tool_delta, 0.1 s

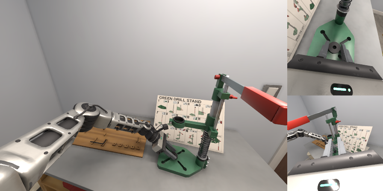R 397 141 143, -52 3 86, 86 0 52, 15. L 159 467 375, 76 61 -22, -27 0 -96, 37. Base. Head 22 20. Camera 509, 0 34 94, 100 0 0

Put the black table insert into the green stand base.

R500500500 L497499503500501500490 B500500500
